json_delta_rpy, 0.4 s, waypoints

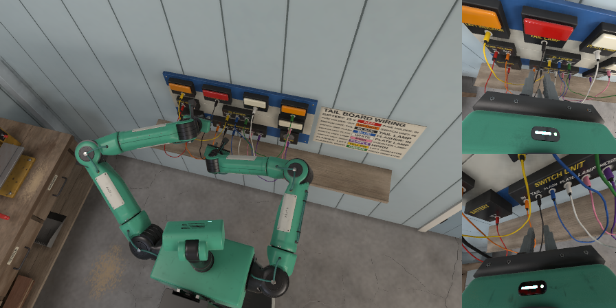R 618 153 204, 72 20 -66, 3 -96 -27, 20. L 623 194 432, 71 1 -70, 0 -100 -2, 20. Base. Camera -94 -254 1713, 41 20 -89, 29 -95 -8

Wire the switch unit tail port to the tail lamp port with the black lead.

{"right": {"position": {"x": -80.6, "y": -26.4, "z": 68.9}, "rotation": {"roll": -4.3, "pitch": -2.4, "yaw": -0.3}, "grip": 0.36}, "left": {"position": {"x": -82.5, "y": 27.2, "z": 9.4}, "rotation": {"roll": 0.0, "pitch": -2.3, "yaw": -0.1}, "grip": 0.36}}
